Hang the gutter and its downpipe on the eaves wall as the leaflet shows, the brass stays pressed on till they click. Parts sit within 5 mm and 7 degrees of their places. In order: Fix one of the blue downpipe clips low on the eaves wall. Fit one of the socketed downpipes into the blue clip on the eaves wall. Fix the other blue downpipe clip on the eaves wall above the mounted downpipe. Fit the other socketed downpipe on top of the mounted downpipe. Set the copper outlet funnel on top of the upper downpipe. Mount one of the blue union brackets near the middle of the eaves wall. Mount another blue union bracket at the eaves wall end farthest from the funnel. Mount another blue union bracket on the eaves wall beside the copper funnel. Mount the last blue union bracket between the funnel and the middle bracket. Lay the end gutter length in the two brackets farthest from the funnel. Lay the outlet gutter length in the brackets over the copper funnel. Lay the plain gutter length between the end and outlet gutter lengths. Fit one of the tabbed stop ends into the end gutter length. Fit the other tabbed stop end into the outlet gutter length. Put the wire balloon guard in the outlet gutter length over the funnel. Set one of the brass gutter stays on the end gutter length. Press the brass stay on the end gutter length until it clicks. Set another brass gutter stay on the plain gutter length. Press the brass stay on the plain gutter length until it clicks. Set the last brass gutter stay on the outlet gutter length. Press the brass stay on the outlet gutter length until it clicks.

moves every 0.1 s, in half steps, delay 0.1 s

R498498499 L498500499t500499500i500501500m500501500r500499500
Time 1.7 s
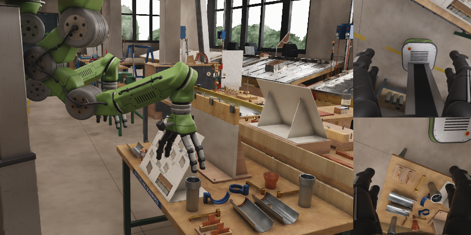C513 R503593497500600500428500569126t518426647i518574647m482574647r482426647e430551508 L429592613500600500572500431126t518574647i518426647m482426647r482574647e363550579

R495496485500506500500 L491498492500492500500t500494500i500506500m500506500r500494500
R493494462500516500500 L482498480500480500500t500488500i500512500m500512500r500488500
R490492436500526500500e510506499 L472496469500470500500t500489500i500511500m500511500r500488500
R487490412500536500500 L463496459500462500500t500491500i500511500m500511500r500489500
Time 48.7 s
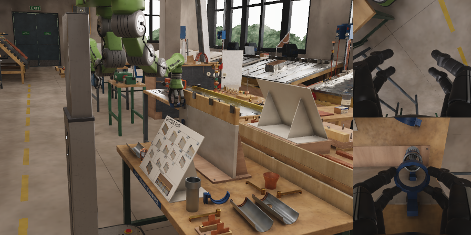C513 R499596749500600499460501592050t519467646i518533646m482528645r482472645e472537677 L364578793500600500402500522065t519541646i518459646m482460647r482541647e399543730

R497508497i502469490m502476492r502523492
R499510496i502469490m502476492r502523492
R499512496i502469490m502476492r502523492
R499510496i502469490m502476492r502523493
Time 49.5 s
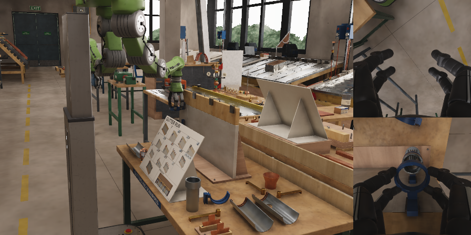C513 R499601749500600499460501592050t519467646i518533646m482528645r482472645e472538677 L364578793500600500402500522065t519541646i518459646m482460647r482541647e399543730

Ri502469490m502476492r502523493
Ri502469490m502476492r502523493
R499500496500500500500i502469490m502476492r502523493
R499502496t499512498i501482496m501486497r501513497
Rt500501500i500498500m500499500r500501500
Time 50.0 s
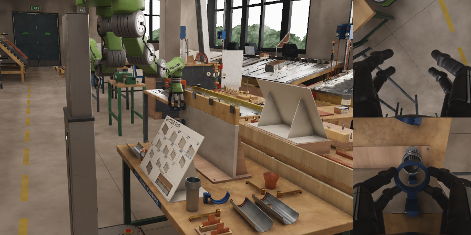C513 R499602749500600499460501592050t519467646i518533646m482528645r482472645e472538677 L364578793500600500402500522065t519541646i518459646m482460647r482541647e399543730

Rt500499500i500501500m500501500r500499500
Rt500499500i500501500m500501500r500499500
Rt500499500i500501500m500501500r500499500
R497498497t500498500i500502500m500502500r500498500
R496486495t500492500i500508500m500512501r500489501
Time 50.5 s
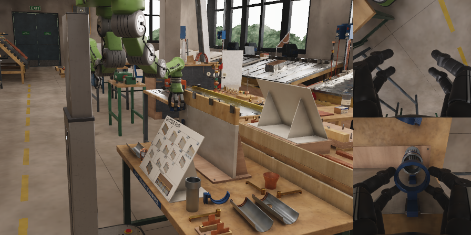C513 R499602749500600499460501592056t519464646i518536646m482531646r482469645e472538677 L364578793500600500402500522065t519541646i518459646m482460647r482541647e399543730

R496466495t499491500i500509500m500515501r500485501
R488454493t499495500i500505500r500489500
R471454486m500504500r500496500
R465458481
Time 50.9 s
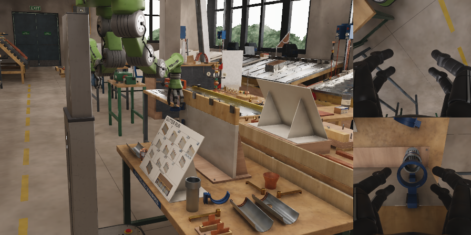C513 R497595749500600500460501592071t519457646i518543646m482544647r482456646e471538677 L364578793500600499402500522065t519541646i518459646m482460647r482541647e399543730

R472454483498496499500
R489442491498492499500m500499500
R510422499495488497500
R529416498495486497500
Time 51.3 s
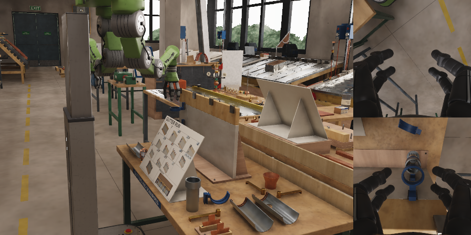C513 R493584746501600499457502590071t519457646i518543646m482544647r482457646e468538675 L363578793500600500402500522065t519541646i518459646m482460647r482541647e399543730

R540424488496486499500
R550438471496486499500
R557450452498486499500
R560464436498488501500
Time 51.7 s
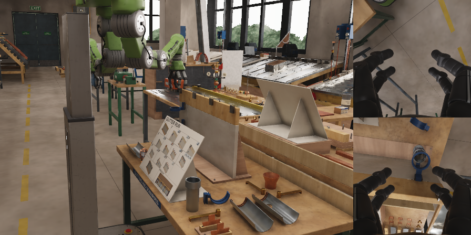C513 R502568743503600496447505585071t519457646i518543646m482543647r482457646e473528676 L364578793500600499402500522065t519541646i518459646m482460647r482541647e399543730

R565476423498488501500
R566486414500490500500
R566494412500490500500
R563498410498490501500
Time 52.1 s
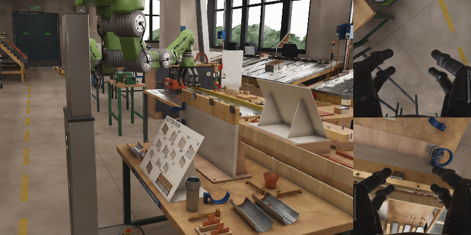C513 R516563726503600497440504580071t519457646i518543646m482543647r482457646e477526666 L364578793500600500402500522065t519541646i518459646m482460647r482541647e399543730

R563502410498492499500
R563502409499492498500
R563502409500490500500
R562502407498490501500
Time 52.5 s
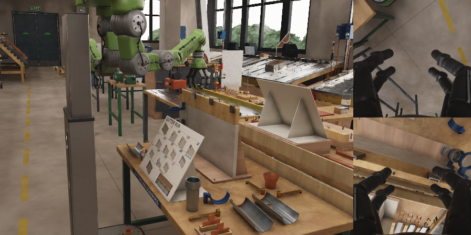C513 R530564706503600497435504575071t519457646i518543646m482543647r482457646e481527654 L364578793500600499402500522065t519541646i518459646m482460647r482541647e399543730

R558502408498492501500
R556502406500492500500
R555502404500492500500
R551502404500492500500
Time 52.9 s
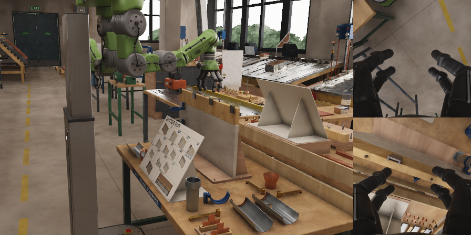C513 R543564686503600498429503571071t519457646i518543646m482543647r482457646e484527644 L364578793500600499402500522065t519541646i518459646m482460647r482541647e399543730

R548502400500492500500
R536498418500492500500
R517498458
hold
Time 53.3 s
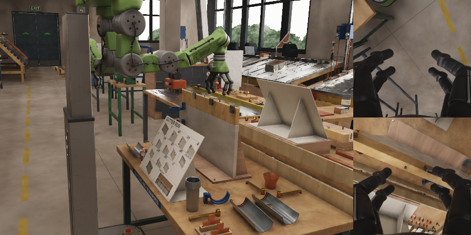C513 R552564667502600499425503567071t519457646i518543646m482543647r482457646e486527635 L364578793500600500402500522065t519541646i518459646m482460647r482541647e398543730

R498500501
hold
R504498480
R519498438500494500500
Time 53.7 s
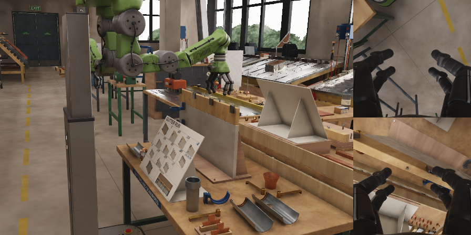C513 R552564667502600498425503566071t519457646i518543646m482543647r482457646e486527635 L364578793500600499402500522065t519541646i518459646m482460647r482541647e399543730

R531500406500490500500
R533498394500492500500
R528498392500492500500
R518498392500490500500
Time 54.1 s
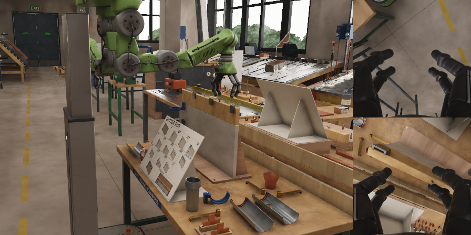C513 R559564647502600499422503562071t519457646i518543646m482543647r482457646e487526628 L364578793500600500402500522065t519541646i518459646m482460647r482541647e399543730

R510496391500490500500
R505494390498490501500
R501496389498492501500e499496463
R497496390500492500500e500504465
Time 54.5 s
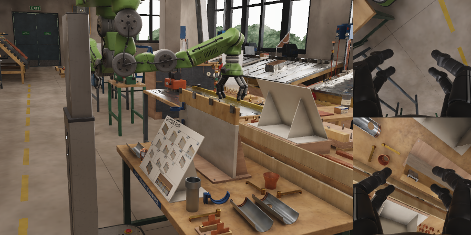C513 R561564624502600499417502556071t519457646i518543646m482543647r482457646e487525619 L364578793500600500402500522065t519541646i518459646m482460647r482541647e398543730

R493496392500490500500e498502465
R487498391498490501500e497504463
R480500391499492502500e496504464
R477504392501490502500
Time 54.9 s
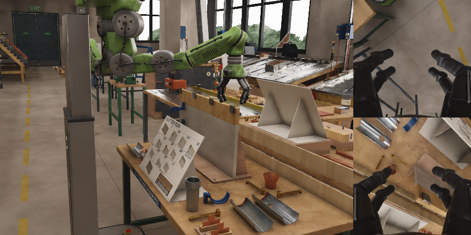C513 R558563600501600500413501550071t519457646i518543646m482543647r482457646e486526611 L364578793500600500402500522065t519541646i518459646m482460647r482541647e399543730

R476508397500490500500
R471516402498490501500
R468524405498488501500
R464532413500488500500
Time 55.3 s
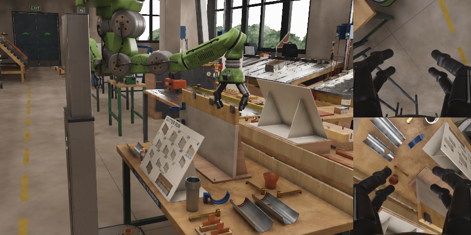C513 R552566577501600500410500543071t519457646i518543646m482543647r482457646e484526604 L364578793500600500402500522065t519541646i518459646m482460647r482541647e399543730

R459542425498488501500
R452552437498488501500
R449562448498488501500
R447570461498486501500
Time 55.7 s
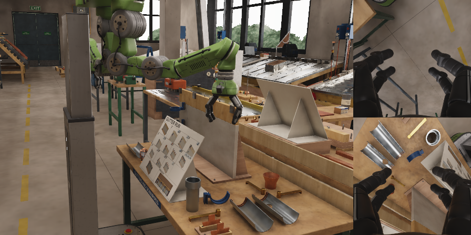C513 R543576562500600500406500534071t519457646i518543646m482543647r482457646e479531599 L364578793500600500402500522065t519541646i518459646m482460647r482541647e399543730

R445576475500486500500
R441584484500488500500
R440588487498488501500
R440588488498488501500
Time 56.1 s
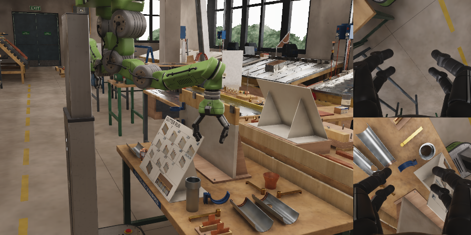C513 R530594557500600500403500524071t519457646i518543646m482543647r482457646e470540601 L364578793500600500402500522065t519541646i518459646m482460647r482541647e399543730

R441590490498488501500
R443590492499488498500
R455580495499490498500
R476564497
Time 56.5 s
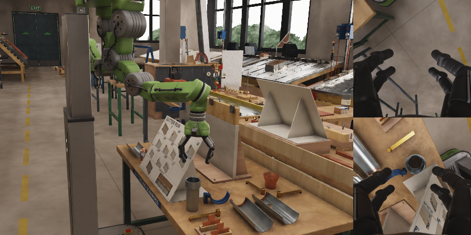C513 R518614555501600500401501515071t519457646i518543646m482543647r482457646e461548605 L364578793500600500402500522065t519541646i518459646m482460647r482541647e399543730

R491542497498498501500
R498518499
R500504500
hold
